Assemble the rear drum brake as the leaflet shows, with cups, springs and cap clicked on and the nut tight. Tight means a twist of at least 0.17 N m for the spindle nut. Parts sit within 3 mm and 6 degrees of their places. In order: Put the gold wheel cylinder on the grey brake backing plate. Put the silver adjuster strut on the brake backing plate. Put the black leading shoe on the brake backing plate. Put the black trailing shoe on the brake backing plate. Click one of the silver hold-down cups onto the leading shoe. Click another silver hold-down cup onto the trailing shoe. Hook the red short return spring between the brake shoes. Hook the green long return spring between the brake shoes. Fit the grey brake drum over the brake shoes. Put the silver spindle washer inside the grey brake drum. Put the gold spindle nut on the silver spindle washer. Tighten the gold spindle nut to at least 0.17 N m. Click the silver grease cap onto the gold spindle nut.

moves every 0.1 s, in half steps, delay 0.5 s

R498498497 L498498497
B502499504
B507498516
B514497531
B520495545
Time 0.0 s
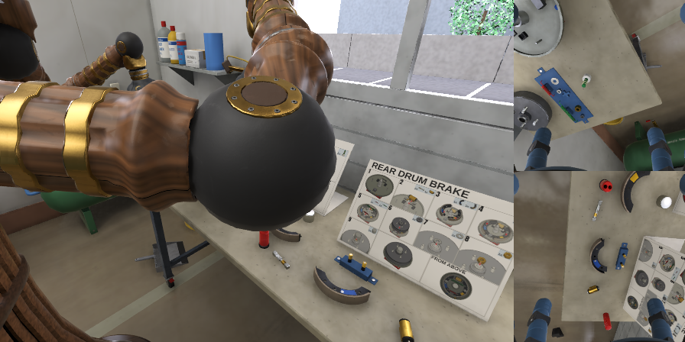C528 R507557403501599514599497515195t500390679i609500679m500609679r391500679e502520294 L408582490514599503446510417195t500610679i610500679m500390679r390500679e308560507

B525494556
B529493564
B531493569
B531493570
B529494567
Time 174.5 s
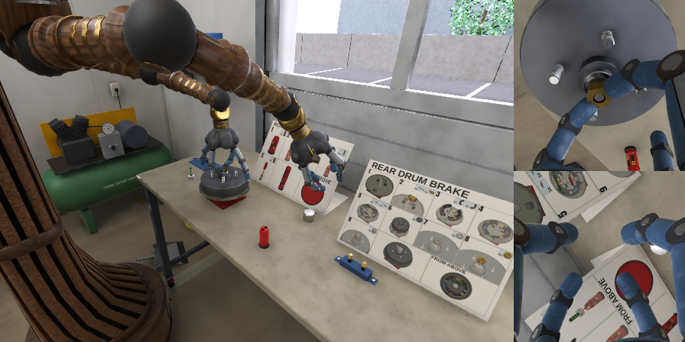C528 R559608443554584504436538567068t500456679i544500678m500544679r457500678e463502366 L467627496500600500568500574019t500519661i615500677m500481661r384500677e385541559

L498498501499572498500t500499500m500501500
L498498501499548498500t500501500m500499500
L498498501500520500500t500502500m501499500
Lt500502499m501498499
Lt500503499m501498499
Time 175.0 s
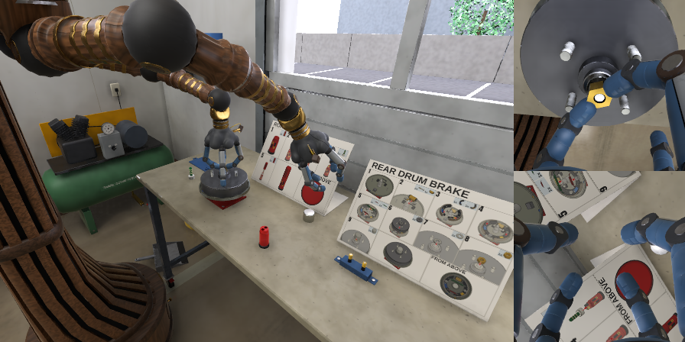C528 R560608443554584504436538567068t500456679i544500678m500544679r457500678e463502366 L467627496500600500600500493019t500519661i615500677m500481661r384500677e386537560

Lm501498499
L496498500500482500500t500501500
L496498500500446500500
L496498500500418500500t500501501i515500492m500499501r485500492
L497498499499408498500i520500489m499498501r483500491
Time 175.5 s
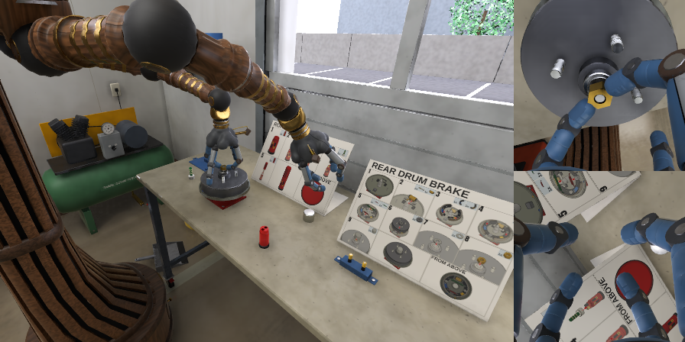C528 R560608443554584504436538567068t500456679i544500678m500544679r457500678e463502366 L467627496500600500593500464024t500522661i615500677m500478662r384500677e386537560

L497498499500408500500t500501501i523500486r480500488
L497498499500408500500t500501501i516500489r484500489e503510489
L496500498500408500500
L496498500500408500500i505500496r493500494
L496498500500408500500i503500497e502516487
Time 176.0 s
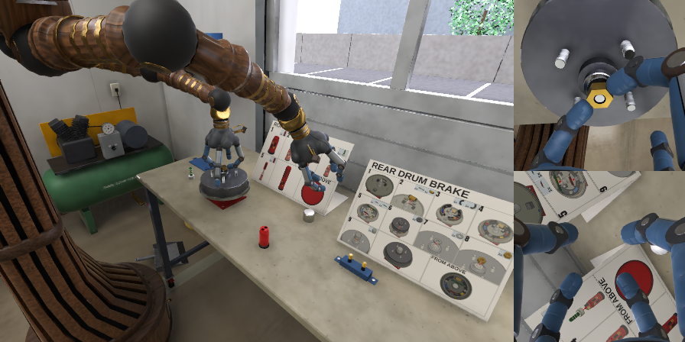C528 R559608443554584504436538567068t500456679i544500678m500544679r457500678e463502366 L467627496500600500600500509028t500524661i623500674m501477662r377500673e385541560

L497498499502408499500i503500497r497500497
L497498499500406500500i503500497r495500496e502512487
L495498499500404500500i505500496
L497498502500404500500r497500497
L497498499500406500500i503500497e501516486
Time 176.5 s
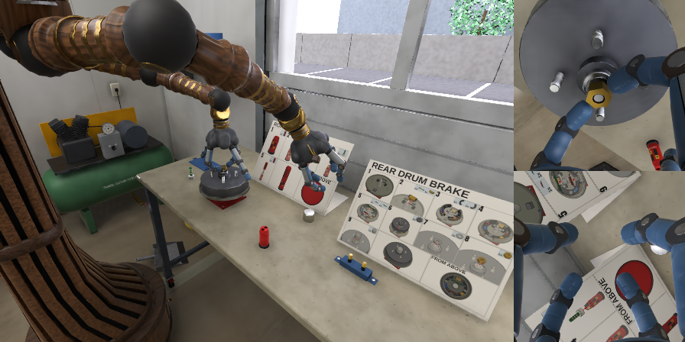C528 R560608443554584504436538567068t500456679i544500678m500544679r457500678e463502366 L467627496500600499555500584030t500525662i643500660m500475662r357500660e384545559

L496500500500404500500
L497498499500404500500e500512488
L497498499500404500500
L497498499500404500500
L496500500500404500500
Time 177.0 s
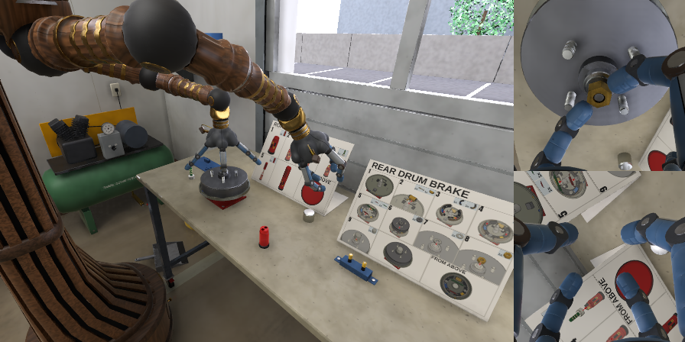C528 R559608443554584504436538567068t500456679i544500678m500544679r457500678e463502366 L467627496500600500467500594030t500525663i646500658m500475662r354500657e383549558

L496498500500406500500e499516487
L497498499500406500500
L497498499502404499500
L496500500502404499500e497518483
L497498499499404498500
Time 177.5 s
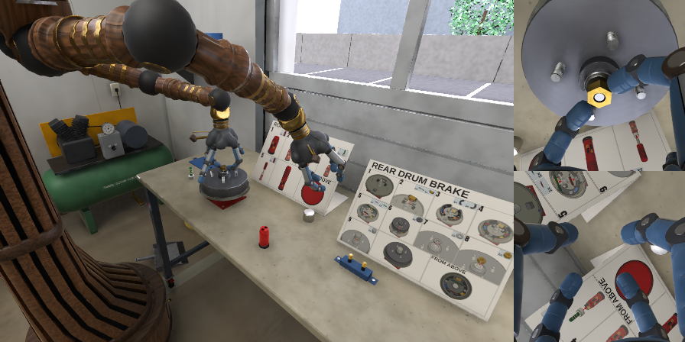C528 R559608443554584504436538567068t500456679i544500678m500544679r457500678e463502366 L467627496500600500404500529030t500525663i646500657m500475662r354500657e381555556

L497498499500404500500
L496498500500404500500e499518482
L496498500502404499500
L497498499502406499500t500499500
L496500498500418500500t500495500m500504500e499514482
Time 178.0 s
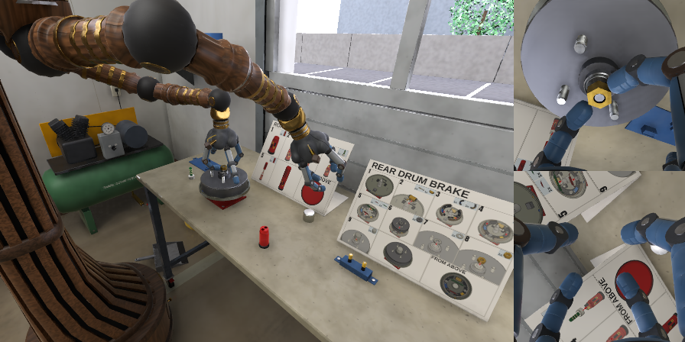C528 R560608443554584504436538567068t500456679i544500678m500544679r457500678e463502366 L467627496500600500419500441030t500525663i646500657m500475662r354500657e379560554

L496498500500436500500
L497498502502462499500t500495500m500504500
L497498499501486497500t500501500m500504500
Lt500499499i499500501m500502499r501500501
Lt500496496i494500505m500506495r506500505
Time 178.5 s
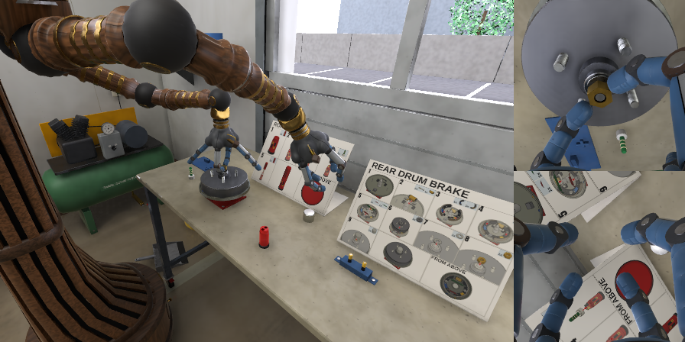C528 R560608443554584504436538567068t500456679i544500678m500544679r457500678e463502366 L467627496500600500498500400030t500524663i646500657m500475662r354500657e378566550

L496498500500502500500t500492495i493500506m500511492r507500506
L497498499500530500500t500492495i492500506m500511492r508500506
L497498499500570500500t500492495i492500506m500511493r508500506
L496496500500592500500i492500506r508500506e513470511
L496496500500596500500i492500505r508500505
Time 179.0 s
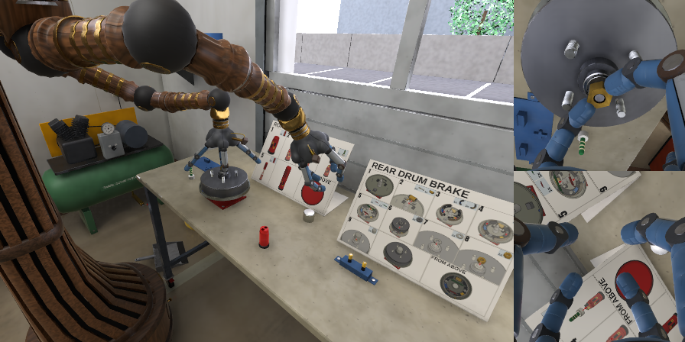C528 R559608443554584504436538567068t500456679i544500678m500544679r457500678e463502366 L467627496501600500522500403022t500521663i646500658m500480663r354500658e377568549

L498498501500596500500i492500505r508500505
L498498501500596500500t500492495i492500505m500512492r508500505e513472506
L497496502500596500500i492500505r508500505
L497496502500596500500i491500505m501512493r509500505
L498498501500596500500i492500504r508500504e512472504
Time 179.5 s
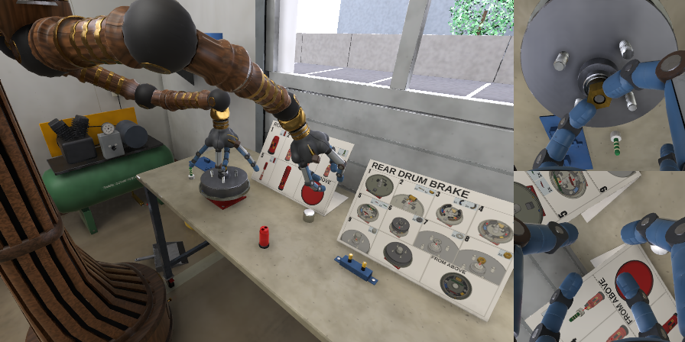C528 R560608443554584504436538567068t500456679i544500678m500544679r457500678e463502366 L467627496500600500469500405019t500519662i634500667m500481661r366500667e379563552

L498498501500596500500
L498498501500596500500i496500502r504500502
L498498501498596501500e510478501
L498498501500596500500
L498498501500596500500
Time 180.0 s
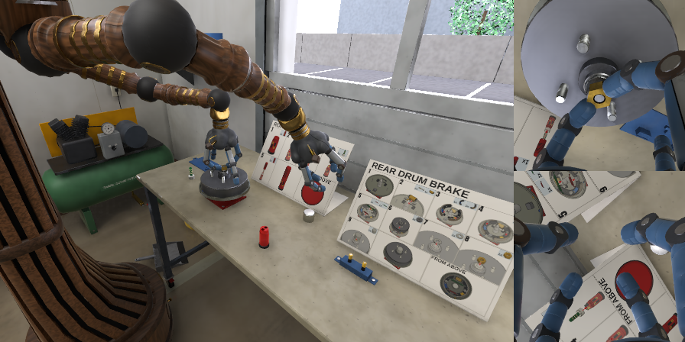C528 R559608443554584504436538567068t500456679i544500678m500544679r457500678e463502366 L467627496500600500405500468019t500519662i621500675m500481662r379500675e381557555

L497498499500596500500e511478495
L497498499500596500500
L498498501500596500500e513468499
L498498501500594500500
L497498499500592500500e510476497
